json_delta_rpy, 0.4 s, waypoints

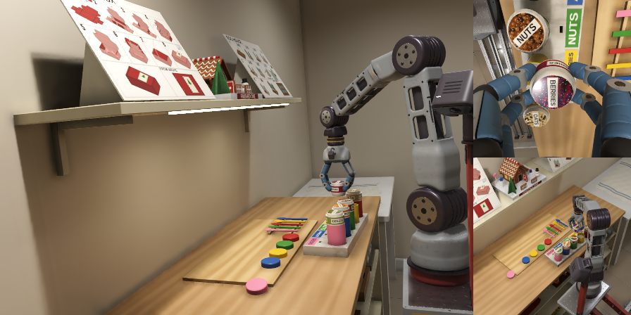R 614 -233 166, 1 1 -100, 100 -5 1, 37, tips 18 -26 146, 18 27 146, -18 28 146, -18 -27 146. Base. Camera 376 1289 467, 37 -92 -11, -93 -37 -9

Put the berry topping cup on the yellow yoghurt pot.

{"arm": {"position": {"x": -35.0, "y": -20.4, "z": -29.9}, "rotation": {"roll": -0.2, "pitch": 0.5, "yaw": -0.7}, "grip": 0.18, "thumb": {"thumb_x": -0.4, "thumb_y": 8.3, "thumb_z": -2.2}, "index": {"index_x": 0.0, "index_y": -12.8, "index_z": -3.0}, "middle": {"middle_x": 0.0, "middle_y": -12.5, "middle_z": -3.1}, "ring": {"ring_x": 0.0, "ring_y": 12.1, "ring_z": -3.0}}}
